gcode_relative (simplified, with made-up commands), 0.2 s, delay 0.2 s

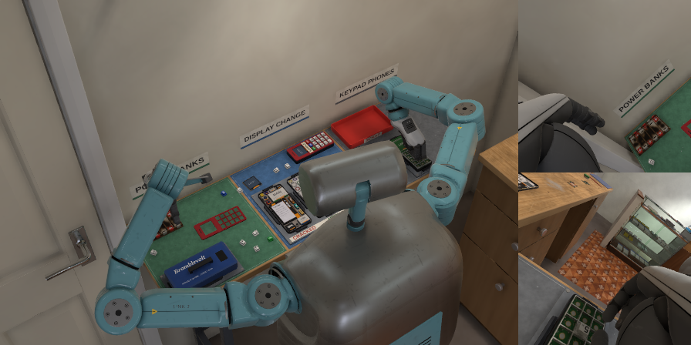R 388 -491 37, -6 -9 -99, -99 13 5, 5, tips 18 33 106, 18 62 108, 6 43 73. L 413 299 324, 0 0 -100, -100 0 0, 96, tips 15 12 123, 21 -106 124, 4 -106 125. Base. Camera -590 612 1551, 58 -33 -74, -53 -84 -4

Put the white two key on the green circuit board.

T1 G91 G1 X5.2 Y48.1 Z4.7 A0.3 B0.1 C-6.3 S5.8
